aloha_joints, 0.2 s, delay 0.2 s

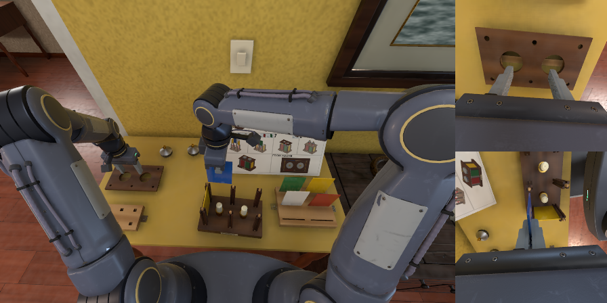R joints -26 33 26 95 -27 74 -24, 363 45 1055, 0 0 -100, -100 6 0, 2. L joints 8 35 -23 94 -7 44 -22, 457 405 872, 0 0 -100, -1 100 0, 60. Torso joints 520. Base. Camera 49 5 1528, 62 3 -78, 5 -100 0
[0.148, 0.614, -0.401, 1.638, -0.119, 0.767, -0.377, 0.54, -0.461, 0.572, 0.454, 1.655, -0.480, 1.285, -0.415, 0.02, 0.520, 0.000, 0.000, 0.000]

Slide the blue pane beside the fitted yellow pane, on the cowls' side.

[0.148, 0.614, -0.401, 1.638, -0.119, 0.767, -0.377, 0.54, -0.453, 0.589, 0.443, 1.695, -0.496, 1.230, -0.403, 0.00, 0.520, 0.000, 0.000, 0.000]
